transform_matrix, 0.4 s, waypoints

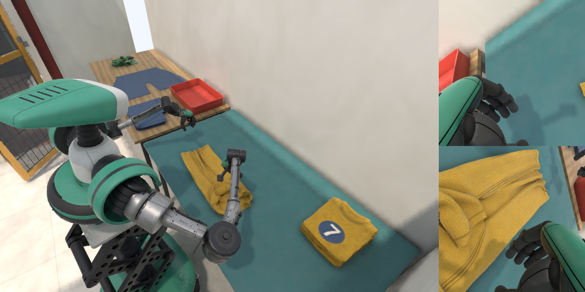R 500 -218 907, 41 -21 -88, 1 97 -23, 38, tips 15 20 124, 21 73 125, 4 73 125, -13 74 121, -28 76 109. L 562 222 907, 0 0 -100, -100 -1 0, 39, tips 15 -20 124, 21 -73 125, 4 -74 125, -13 -74 122, -27 -76 109. Base. Camera -38 -705 1717, 50 56 -66, 73 -68 -2
right matrix: -0.910 0.011 0.415 0.500 -0.084 0.974 -0.212 -0.218 -0.406 -0.228 -0.885 0.907; gripper: 0.038; thumb: 0.015 0.020 0.124; index: 0.021 0.073 0.125; middle: 0.004 0.073 0.125; ring: -0.013 0.074 0.121; little: -0.028 0.076 0.109
left matrix: 0.012 -1.000 0.002 0.562 -1.000 -0.012 -0.002 0.222 0.002 -0.002 -1.000 0.907; gripper: 0.039; thumb: 0.015 -0.020 0.124; index: 0.021 -0.073 0.125; middle: 0.004 -0.074 0.125; ring: -0.013 -0.074 0.122; little: -0.027 -0.076 0.109
base: 0.000 0.000 0.000

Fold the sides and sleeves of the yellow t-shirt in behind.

right matrix: -0.985 0.173 0.015 0.440 0.173 0.985 -0.014 -0.208 -0.017 -0.011 -1.000 0.923; gripper: 0.039; ring: -0.012 0.074 0.122; little: -0.027 0.076 0.109
left matrix: 0.012 -1.000 0.002 0.562 -1.000 -0.012 -0.001 0.223 0.001 -0.002 -1.000 0.907; ring: -0.013 -0.073 0.122
